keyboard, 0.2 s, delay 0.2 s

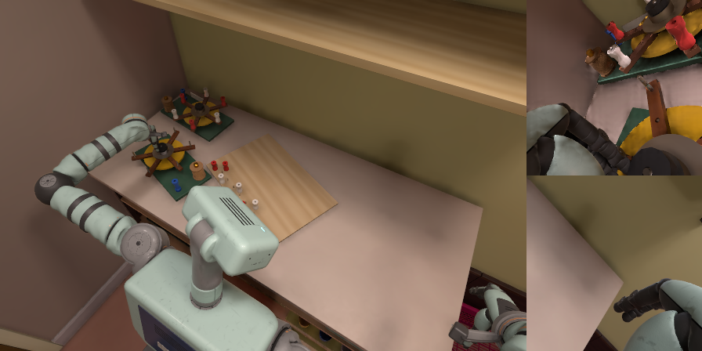R 360 587 126, -1 100 0, 53 0 84, 81, tips 13 -10 103, 18 89 104, 3 90 105. L -441 826 806, 0 100 1, 24 0 -97, 17, tips 16 -8 106, 17 -42 105, 4 -33 100. Base. Camera 919, -2 79 61, 100 3 0

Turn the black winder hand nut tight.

R> a1 w1 L> a1 f1 w1 e4 x17 thumb 1 -5 -2 index 0 -1 2
